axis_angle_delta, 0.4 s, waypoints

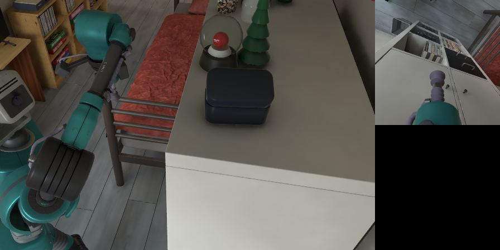R 255 -167 1399, 9 1 -100, 13 99 2, 40. Camera 20 -769 1901, 44 58 -68, 81 -58 3

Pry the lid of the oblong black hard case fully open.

position: 2.4 -3.0 3.7; rotation: 0.17 -0.58 -0.80 37.1
